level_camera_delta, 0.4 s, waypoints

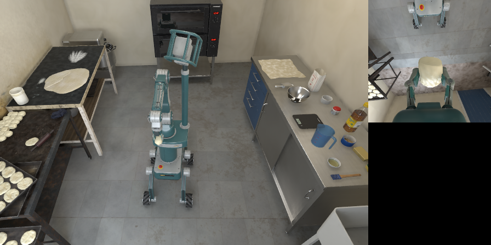R -172 1117 978, 0 100 -1, 100 0 -4, 39. Base. Camera 1457, 0 70 71, 100 0 0

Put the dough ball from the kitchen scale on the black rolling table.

R500500500500500500499 B558440399
